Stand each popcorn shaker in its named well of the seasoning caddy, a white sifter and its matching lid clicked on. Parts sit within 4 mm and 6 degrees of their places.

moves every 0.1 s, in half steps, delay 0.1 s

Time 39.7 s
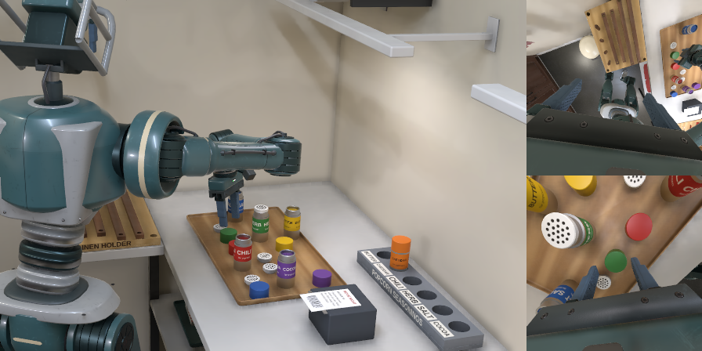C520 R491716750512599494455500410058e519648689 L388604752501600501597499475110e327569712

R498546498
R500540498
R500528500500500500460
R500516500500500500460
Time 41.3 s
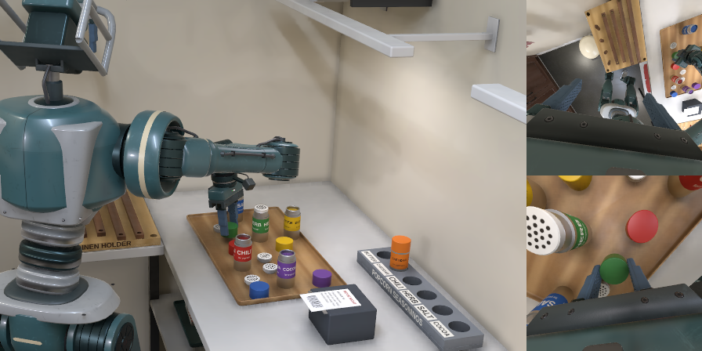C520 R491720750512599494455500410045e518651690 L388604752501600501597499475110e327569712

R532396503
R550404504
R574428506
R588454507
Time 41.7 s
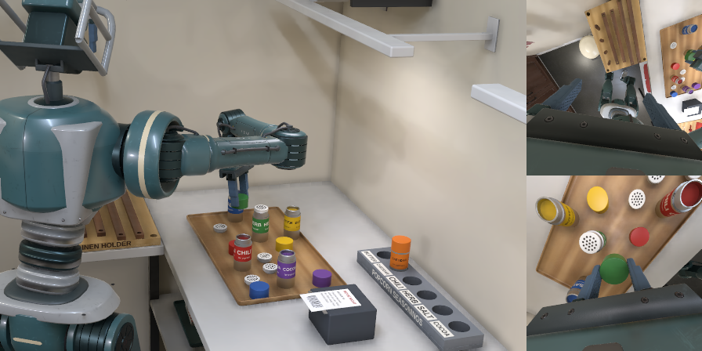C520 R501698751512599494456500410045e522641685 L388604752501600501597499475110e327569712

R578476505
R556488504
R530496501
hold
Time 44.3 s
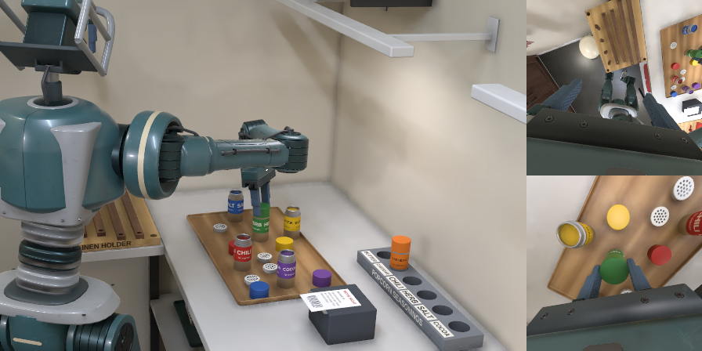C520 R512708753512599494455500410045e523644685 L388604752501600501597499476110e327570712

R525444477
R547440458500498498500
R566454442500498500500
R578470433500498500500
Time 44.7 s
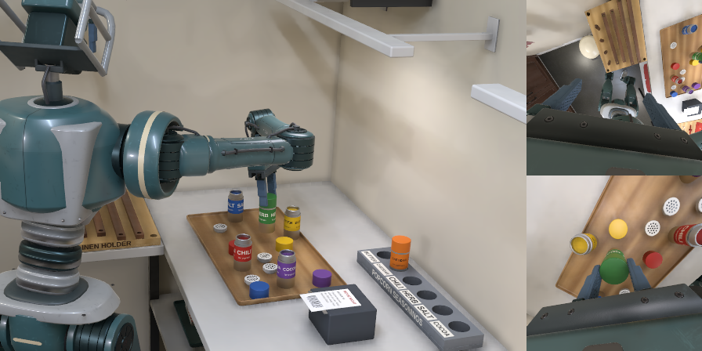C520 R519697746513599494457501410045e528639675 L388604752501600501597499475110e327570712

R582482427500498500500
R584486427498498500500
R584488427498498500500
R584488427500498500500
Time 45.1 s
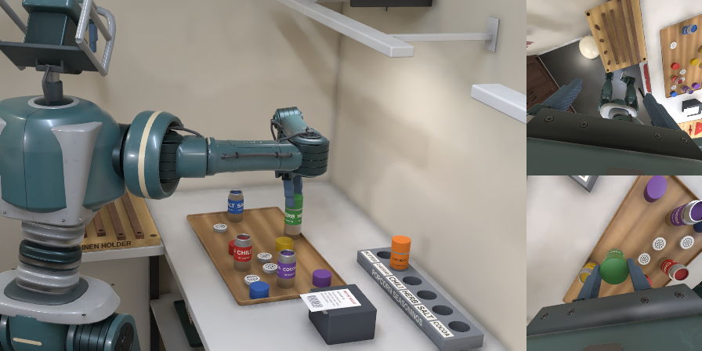C520 R534694733513599494458500409045e532637662 L388604752501600501597499475110e327569712

R586488425500496500500
R584488425
R584488427500498498500
R584490427500498498500
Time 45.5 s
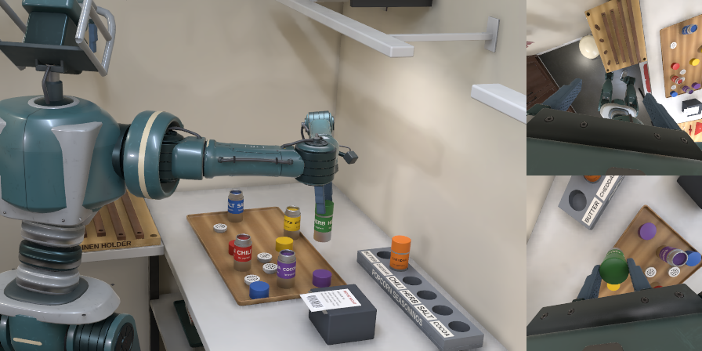C520 R552691717512599495460500408045e534636647 L388604752501600501597499475110e327569712

R584494425
R584498425500498500500
R584500427
R584502427500498500500
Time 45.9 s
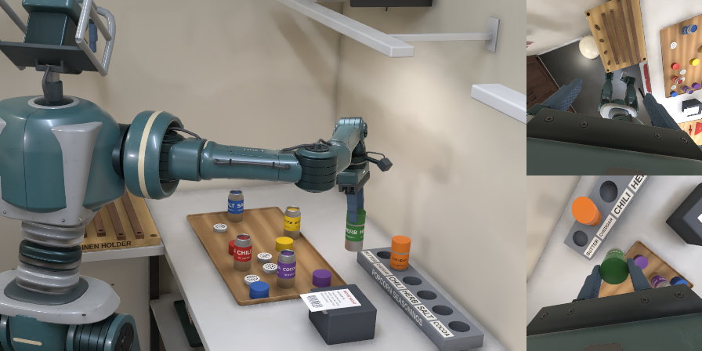C520 R569690701513599495461500408045e533635635 L388604752501600501597499475110e327569712

R584504427
R584506427498496498500
R582506427
R582506427500498500500
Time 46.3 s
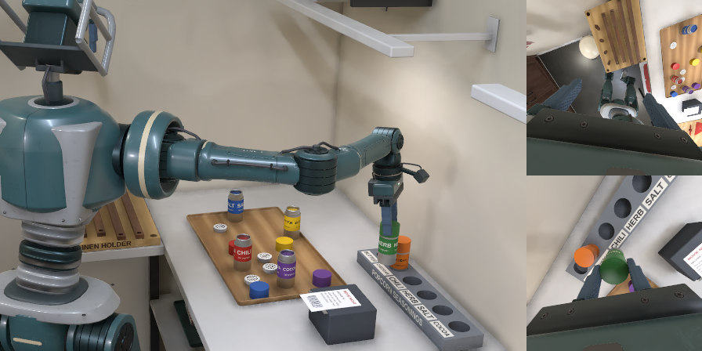C520 R590691683513599495464500407045e532635631 L388604752501600501597499475110e327569712

R578506429500498500500
R574506436
R556504450500498498500
R539504467
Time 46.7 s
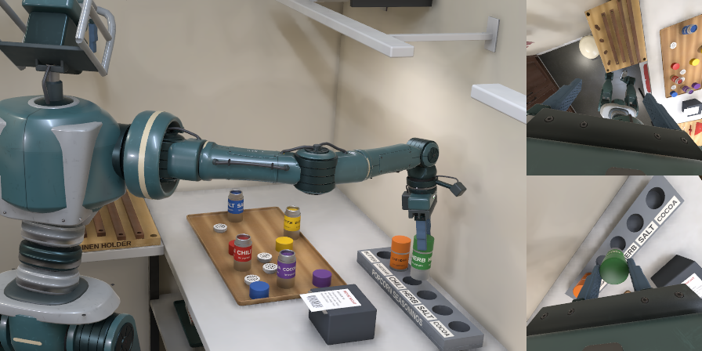C520 R605692669513599495464500407045e533636636 L388604752501600501597499475110e327569712

R520502485
hold
hold
hold
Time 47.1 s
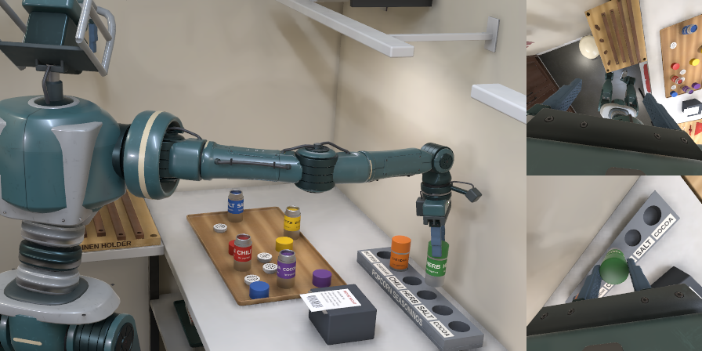C520 R609693666514599495465500406045e533636638 L388604752501600501597499475110e327569712

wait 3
R500500500
hold
hold
R494510502
R490522504
R486530504
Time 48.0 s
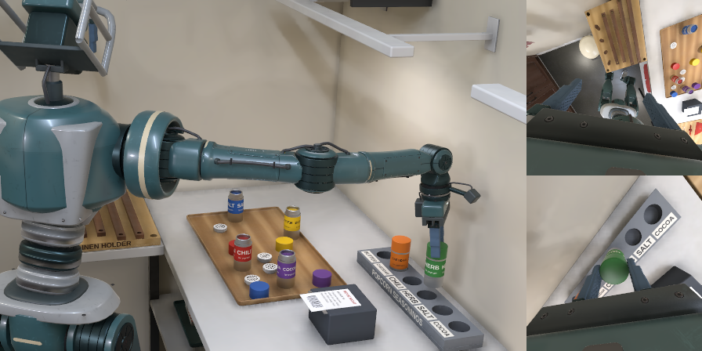C520 R608694666514599495465500406045e533636638 L388604752501600501597499475110e327569712

R486532504
R492532502
R496532502
R498532500
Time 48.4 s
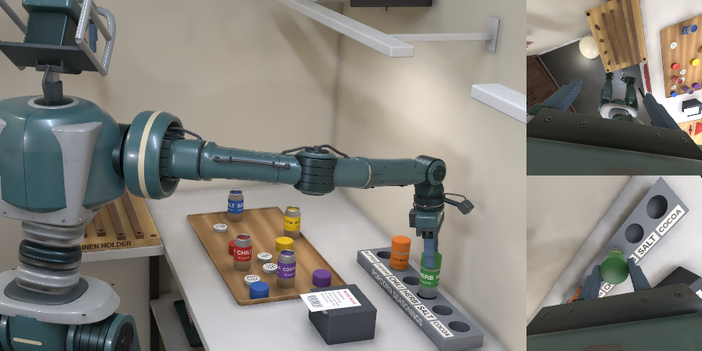C520 R606702667514599495465500406045e533637636 L388604752501600501597499475110e327569712

R500530500
R500522500
R500514500
hold
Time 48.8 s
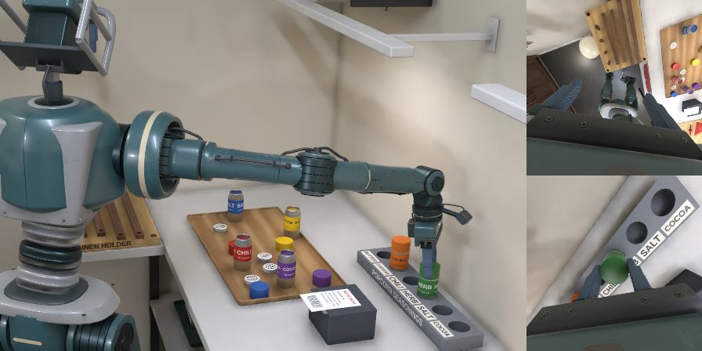C520 R606707667514599495465501406045e533638637 L388604752501600501597499475110e327569712

hold
R500506500
hold
R500506500498498500513
R500502500
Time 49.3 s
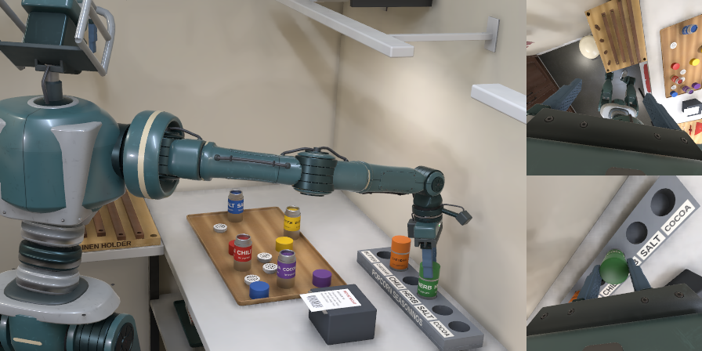C520 R606707667514599496465501406045e533638637 L388604752501600501597499475110e327569712

R500498500
R500494500
hold
hold
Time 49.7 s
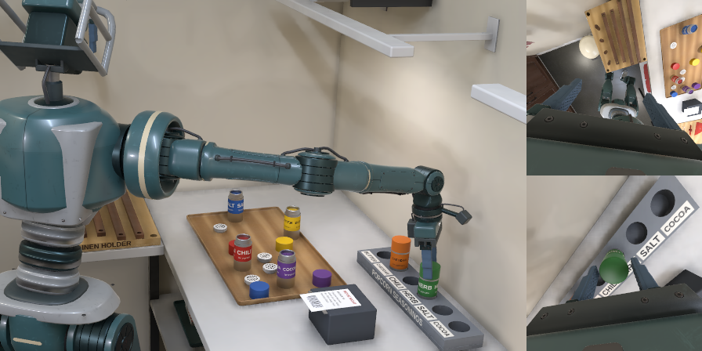C520 R606707667514599495466500406058e533638637 L388604752501600501597499475110e327570712

hold
R498482500500502502500
R492464502
R472446507502502502500
R446438512502502502500
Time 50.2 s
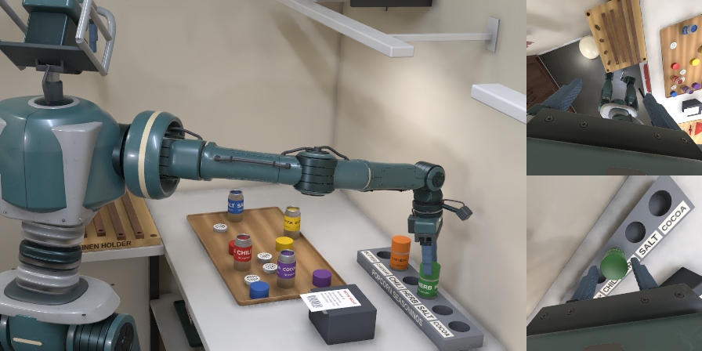C520 R605702667513599495465500406058e532636633 L388604752501600501597499475110e327569712

R423446517502502504500
R405464521500502504492
R395480523500502504500
R393488524502502504500
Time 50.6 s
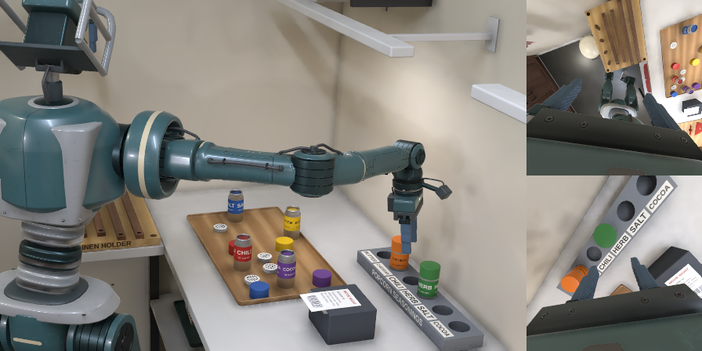C520 R587692671511599496463500407051e529632619 L388604752501600501597499475110e327569712

R393490522502504506500e483494457
R389490524e485502464
R389490526500502506500e487500472
R391492524500502506500
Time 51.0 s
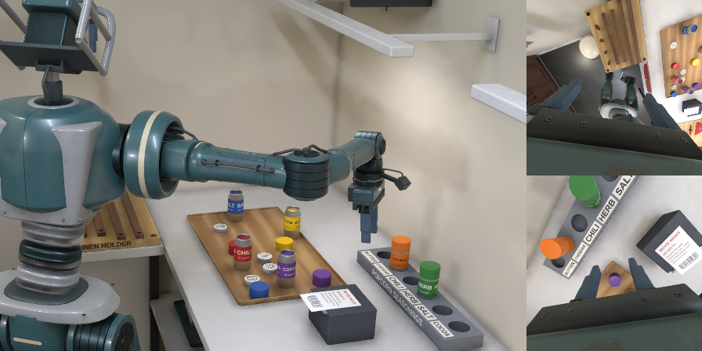C520 R568690675509600497462501408050e526631613 L388604752501600501597499475110e327569712

R393490524502504506500
R389492524
R391498524502502504500
R393510524500502506500
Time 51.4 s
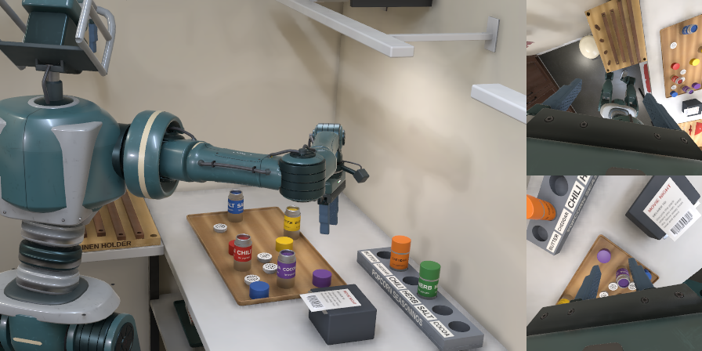C520 R545687681507600498460501408050e524630609 L388604752501600501597499476110e327569712

R399530523500504506500
R405548521502504504500e511508522
R415566519502502504500e515514528
R427578516502502506500
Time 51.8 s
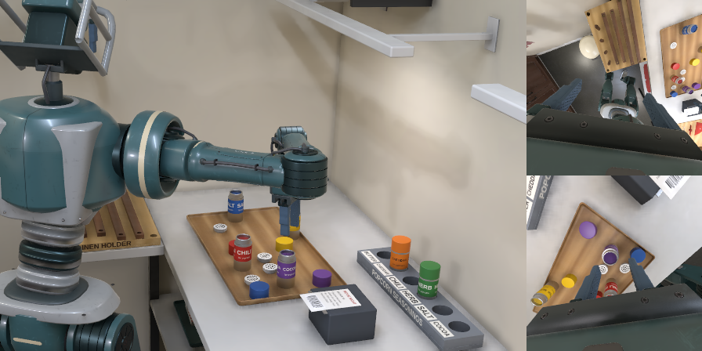C520 R523693685504600498458500409050e526630613 L388604752501600501597499476110e327570712

R436582514
R444580510502502504500
R456562509502502504500
R470542507
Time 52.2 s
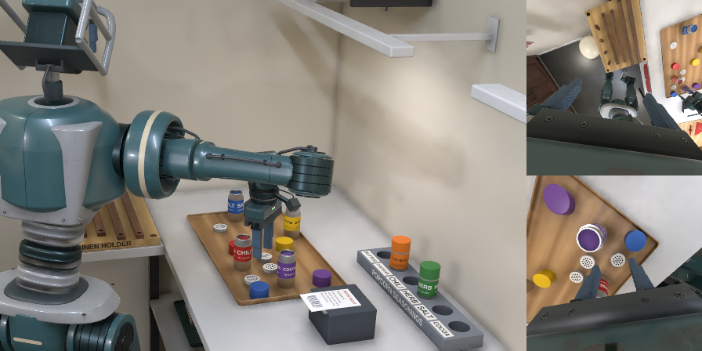C520 R509710689501600499457500410050e529633621 L388604752501600501597499475110e327569712

R486520502
R496506500
hold
hold
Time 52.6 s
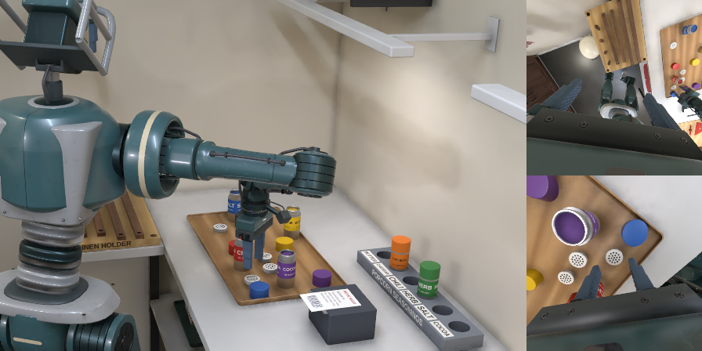C520 R505715689500600500456500410050e531634625 L388604752501600501597499475110e327569712

hold
hold
hold
R502498500
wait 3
R500514500
R500528500
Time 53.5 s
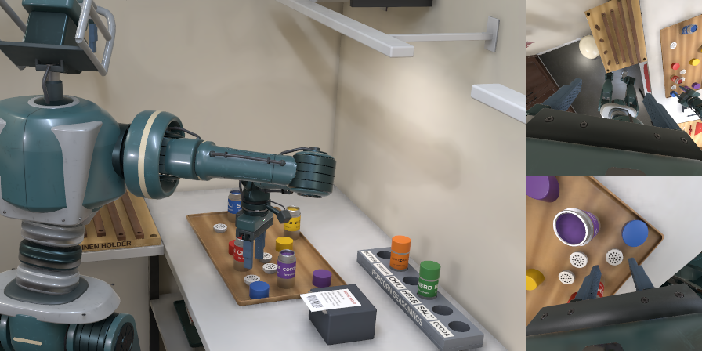C520 R505715690500600500456500410050e531634625 L388604752501600501597499475110e327569712

R500542498
R500546498
R498540498
R500528500
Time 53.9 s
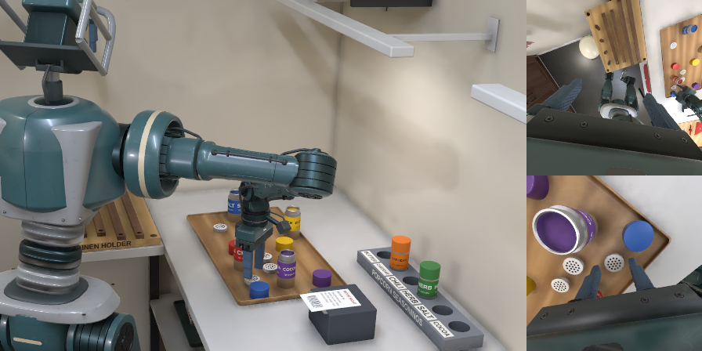C520 R505723689500600500456500410050e531636628 L388604752501600501597499475110e327569712

R500516500
hold
hold
R500500500500500500460
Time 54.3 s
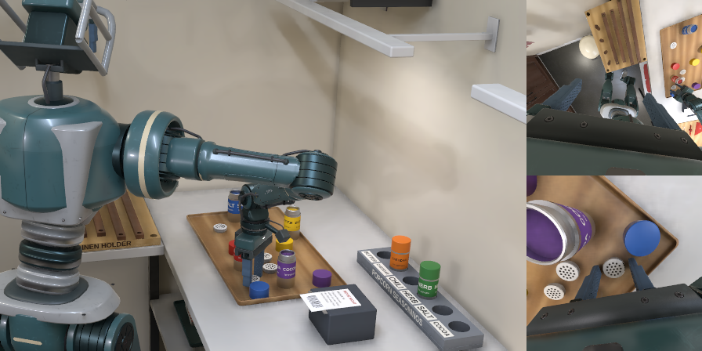C520 R505727689500600500456500410050e532637629 L388604752501600501597499475110e327569712

R500500500500500500460
R500502500500500500460
R500500500500500500460
hold
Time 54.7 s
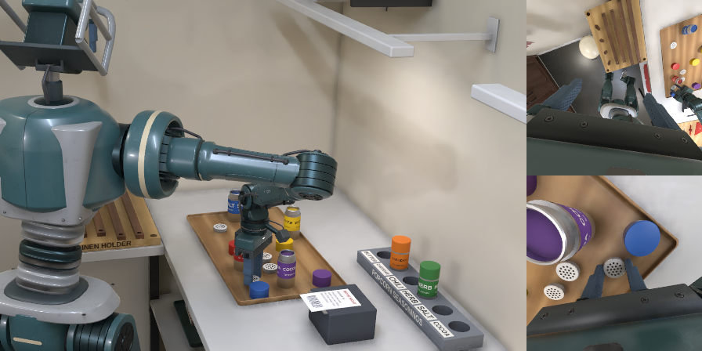C520 R505727689500600500456500410037e532637629 L388604752501600501597499475110e327569712

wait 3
R500482500
R502458500
R506426500
R514404502
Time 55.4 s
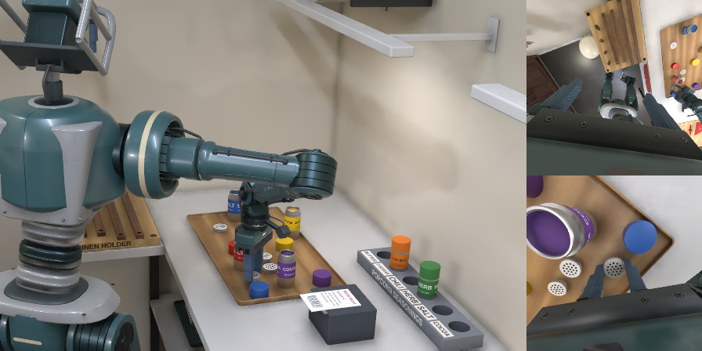C520 R505723689500600500456500410036e531636627 L388604752501600501597499475110e327569712

R528400499
R546410496
R574436496e487496462
R590462493
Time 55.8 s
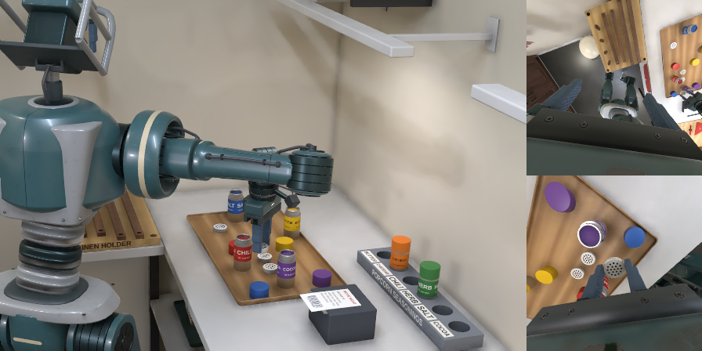C520 R511703689500600500456500410036e528631618 L388604752501600501597499475110e327569712

R580484493
R556494496
R530498499
hold
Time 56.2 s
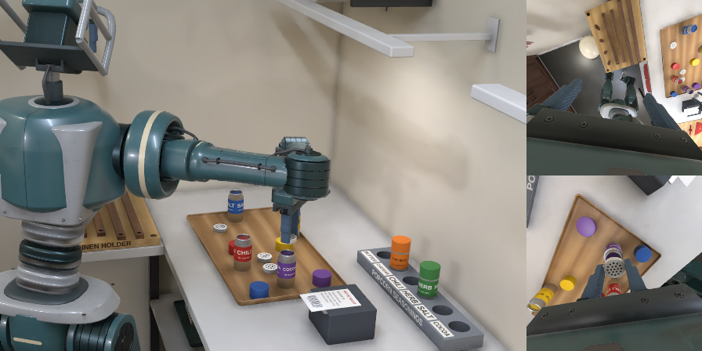C520 R527698688500600500456500410036e527631614 L388604752501600501597499475110e327569712

hold
hold
hold
hold
R496510502
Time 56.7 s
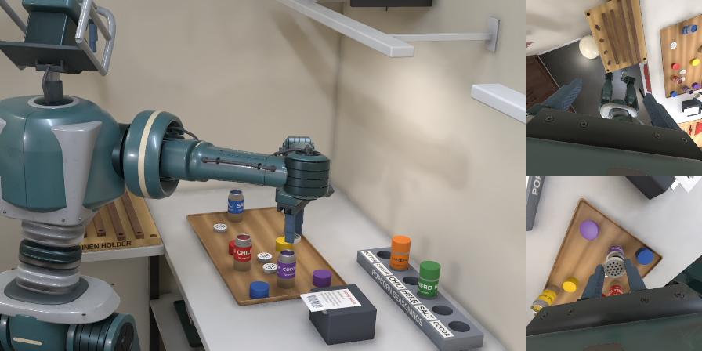C520 R528698688500600500456500410036e527631614 L388604752501600501597499475110e327569712

R490518502
R486524504
R486526504
R492526504
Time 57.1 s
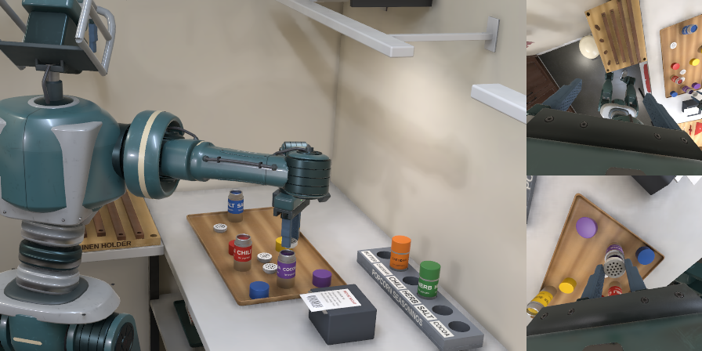C520 R526702688500600500456500410036e527631615 L388604752501600501597499475110e327569712

R498524502
R500524500
R500524498
R500520500
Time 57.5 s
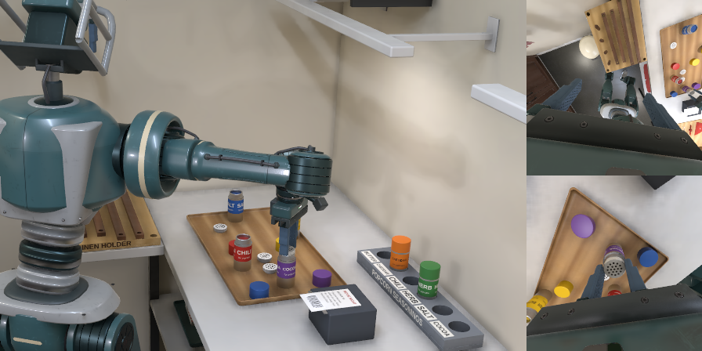C520 R525707689500600500456500410036e528632617 L388604752501600501597499475110e327569712

R500522498
R500524498
hold
hold
R500514500
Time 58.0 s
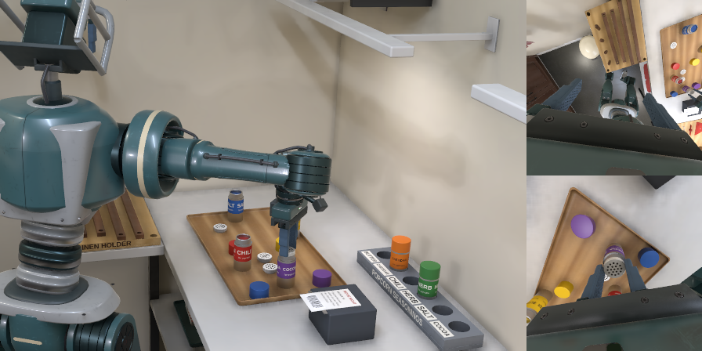C520 R525707689501600500456501410036e528631617 L387604752501600501597499475110e327569712

R500506500
R500502500
R500500500500500500522
hold
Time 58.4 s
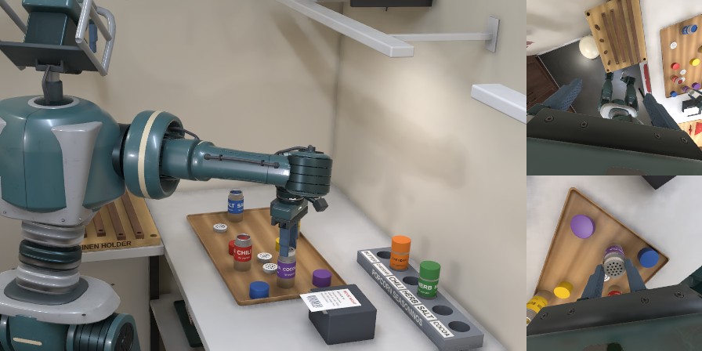C520 R525707689500600500456500410036e528632617 L388604752501600501597499476110e327569712

hold
hold
hold
hold
R504484500498498496500
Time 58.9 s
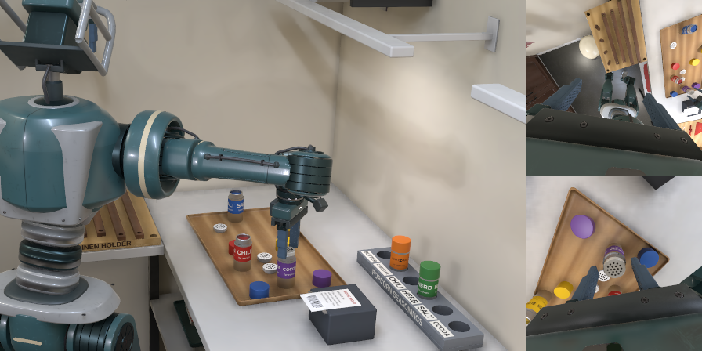C520 R525707689500600500456500410058e528631617 L388604752501600501597499475110e327569712

R510470502496494490500
R530462503493490484500
R550466508491488482500
R562494510491486480500
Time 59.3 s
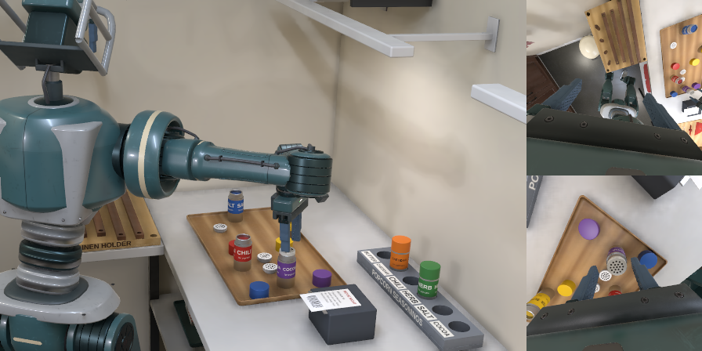C520 R530701689509600497461500408058e529632619 L388604752501600501597499475110e327569712

R564528510491486478500
R560554510493486476500
R552566510493486478500
R538558507495488482500
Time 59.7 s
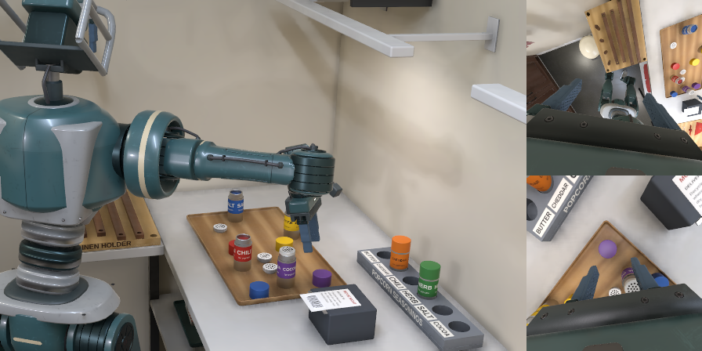C520 R541705691523597492469500405058e530633623 L388604752501600501597499475110e327569712

R526540503498490486500
R512520502
hold
R500500500
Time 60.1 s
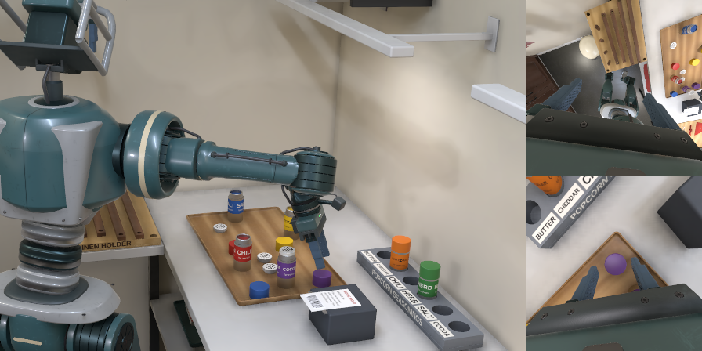C520 R548715692533594492476500403058e531635628 L388604752501600501597499475110e327569712

hold
hold
R500514500
R502528498
R502542498
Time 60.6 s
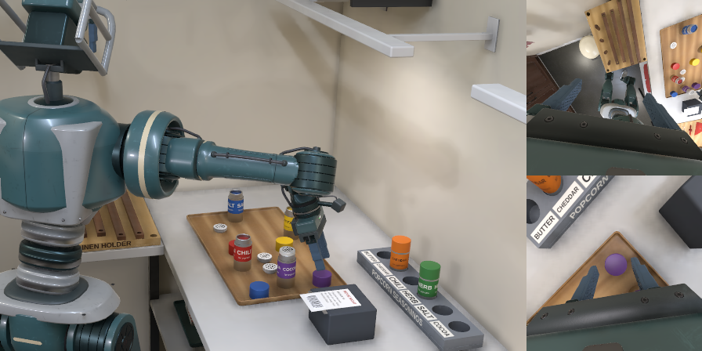C520 R548717692533594492476500403058e532636628 L388604752501600501597499475110e327569712

R502546500
R500540500
R500528500
R498516500
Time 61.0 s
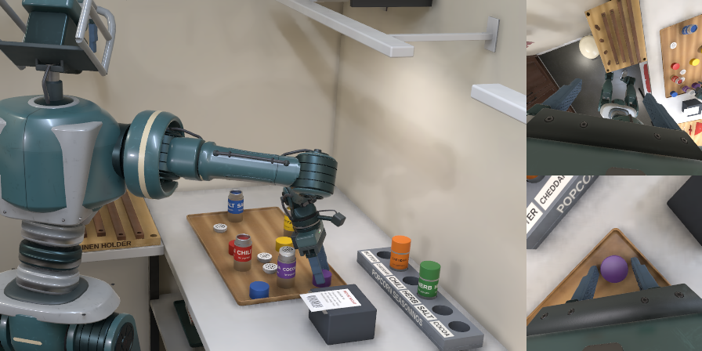C520 R548725692533594492476500403058e532637631 L388604752501600501597499475110e327569712

hold
hold
R500500500500500500460
R500500500500500500460
R500502500500500500460
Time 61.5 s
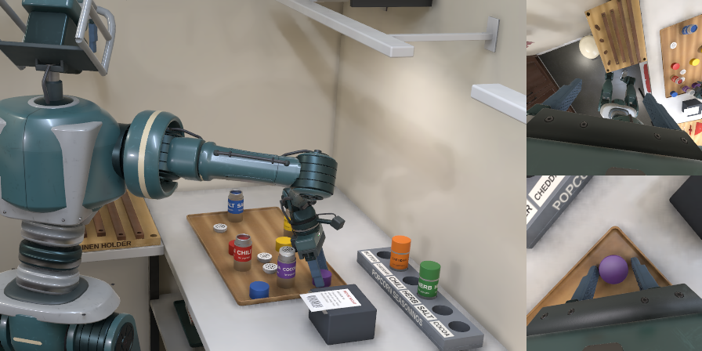C520 R548726692533594492476500403058e532638632 L388604752501600501597499475110e327569712

R500502500500500500460
R500502500500500500490
R500502500500500500490
R500502500500500500490
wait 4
R500482500
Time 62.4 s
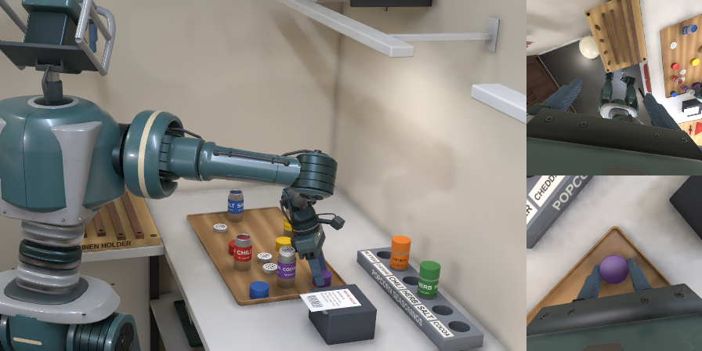C520 R548726692533594492476500403045e532638632 L388604752501600501597499475110e327569712

R500458500
R496424500
R488400500
R474392497
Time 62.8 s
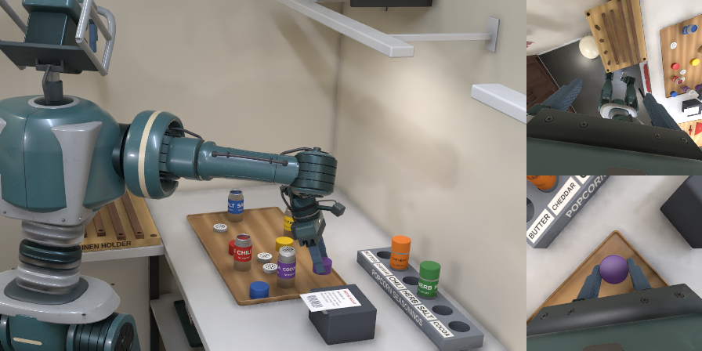C520 R547715692533594492476500403045e532636628 L388604752501600501597499475110e327569712

R456402493e495490472
R432426488e495500482
R417452485
R426474486
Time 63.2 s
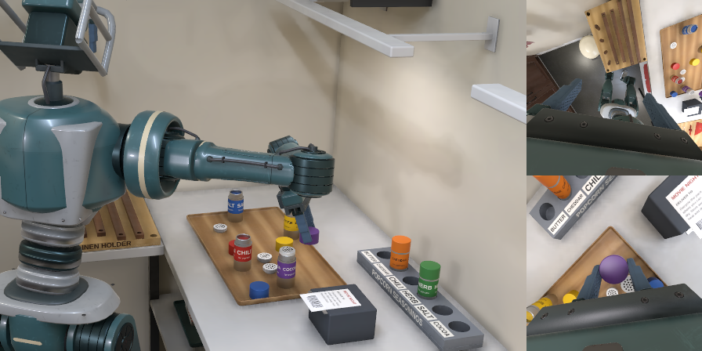C520 R536697690533594492476501403045e530633622 L388604752501600501597499476110e327569712

R446490492
R470498497
hold
hold
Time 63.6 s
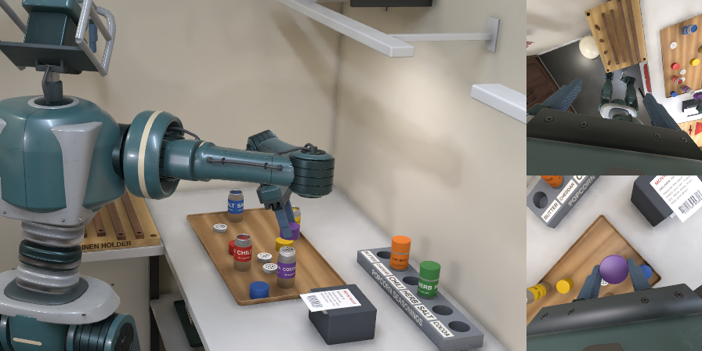C520 R526694688533594492476500403045e530633622 L388604752501600501597499475110e327569712

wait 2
R500500500
R500502500
R498512500
R498522500
R498530500
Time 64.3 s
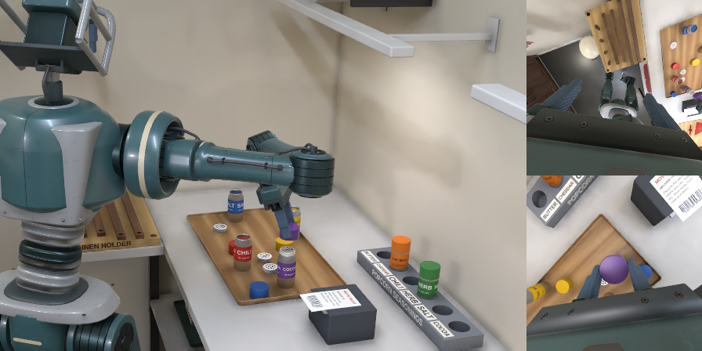C520 R526695688533594492476500403045e530633622 L388604752501600501597499475110e327569712

R496532500
R498532500
R498528500
R500528500
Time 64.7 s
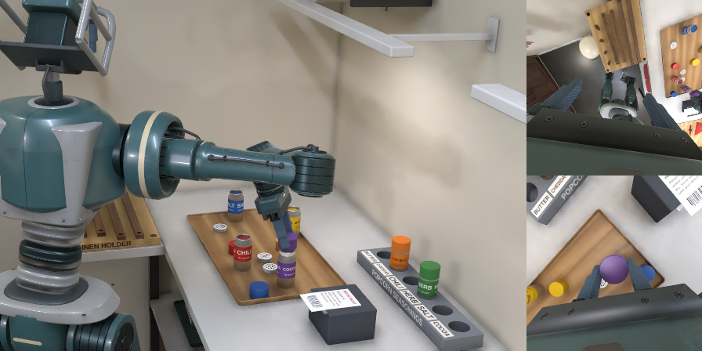C520 R525702688533594492475500403045e530634624 L388604752501600501597499475110e327569712

R500528500
R500526500
R500526500
R500524498
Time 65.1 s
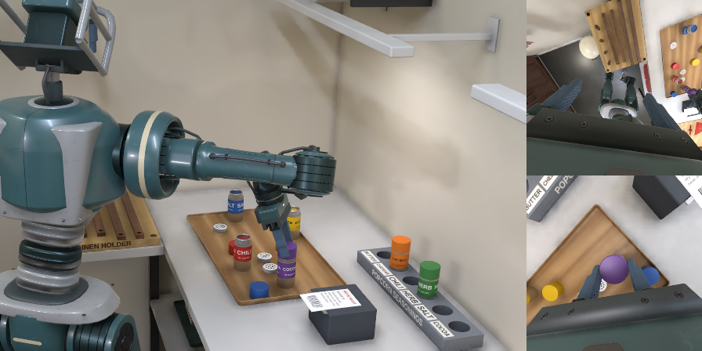C520 R525708689533594492476500403045e531634626 L388604752501600501597499475110e327569712

R500524498
hold
hold
R502512498
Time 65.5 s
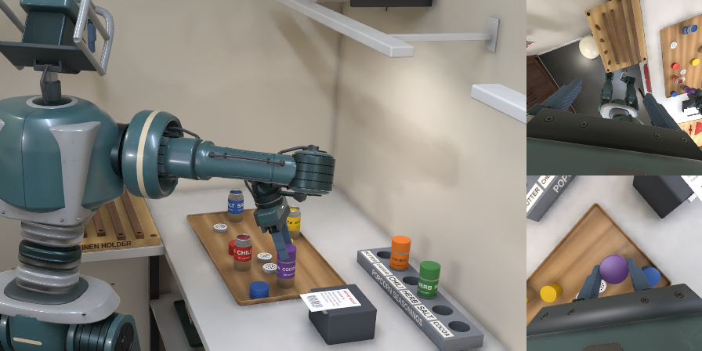C520 R525709689534594492476500403045e531635626 L387604752501600501597499475110e327569712

R502498498
R502482498
R506462496498502500500
R518438489
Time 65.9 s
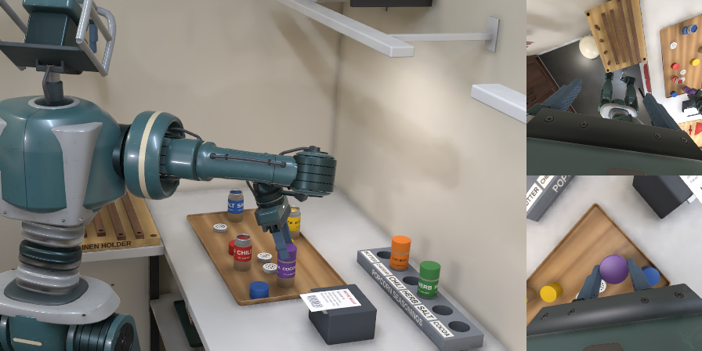C520 R526706688533594492475500403045e531634625 L388604752501600501597499475110e327570712

R533426481500502498500
R555428468
R571436458500504500500e474490437
R582448451
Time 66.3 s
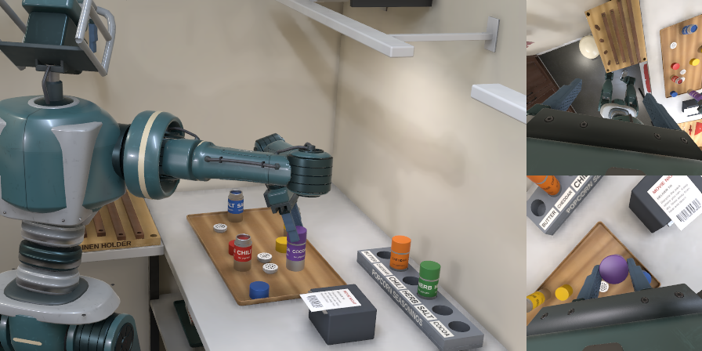C520 R532694684533594491474500403045e528631617 L388604752501600501597499475110e327570712

R586460449
R590470445500502498500
R590476443500504498500
R592484445e481494473
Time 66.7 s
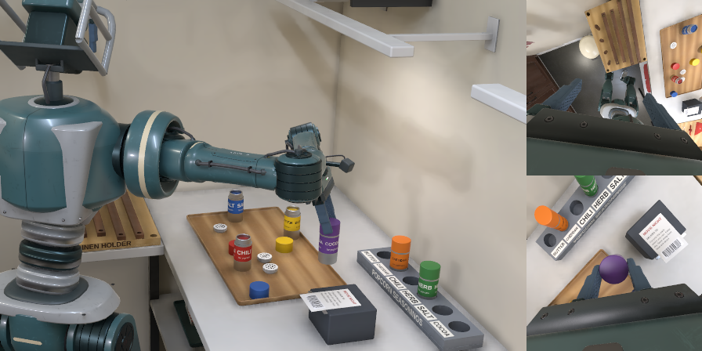C520 R550685673532594491472500404045e522629605 L388604752501600501597499476110e327569712

R592490445498502500500e487502480
R594494443e492500488
R592500443500502498500e496500494
R592504445500504498500e502504502
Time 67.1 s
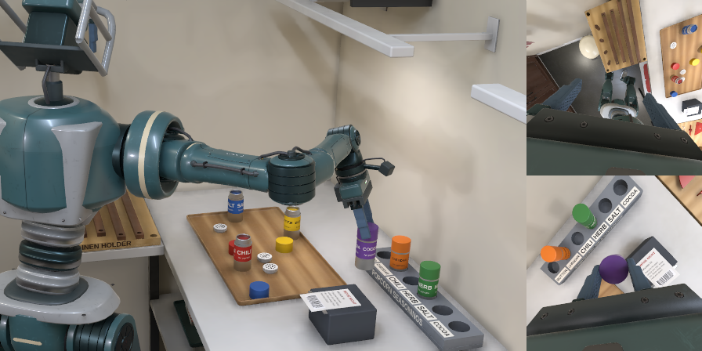C520 R570682661532594490471499404045e519628601 L388604752501600501597499475110e327570712

R592510445
R590516445500502500500
R590520445500502498500
R590522445500502498500
